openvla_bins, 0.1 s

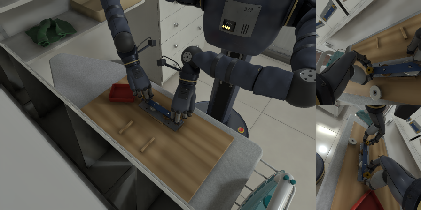R -50 -38 806, 5 62 78, 45 68 -57, 18, tips 16 31 123, 23 63 125, 6 64 125, -10 43 56, -22 42 51. L 74 43 733, 5 62 78, 32 -75 58, 18, tips 15 -30 124, 24 -63 125, 7 -63 125, -10 -43 56, -22 -42 51. Base. Camera 1536, -5 -63 -78

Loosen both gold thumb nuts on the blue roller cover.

128 128 128 126 109 105 9 128 128 128 128 128 128 128 128 128 128 128 128 128 128 128 128 128 128 127 109 105 8 128 128 128 128 128 128 128 128 128 128 128 128 128 128 128 128 128 128
